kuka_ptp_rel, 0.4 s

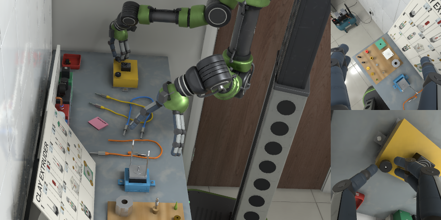R joints -4 11 73 -28 -57 -131, 568 -225 71, -5 3 -100, -81 59 6, 30, tips 0 -24 146, 12 23 147, -12 23 146. L joints 80 -6 136 48 -102 86, 249 584 364, 23 51 -83, 91 -42 0, 126, tips 0 75 145, 12 -74 147, -12 -74 147. Torso joints 844. Base. Camera 91 1661 1281, 10 -79 -60, -97 -21 12

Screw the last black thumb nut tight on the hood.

R: PTP_REL {A1 1.57, A2 -0.81, A3 0.18, A4 9.54, A5 4.64, A6 -16.69}
R: GRIP(29.9)
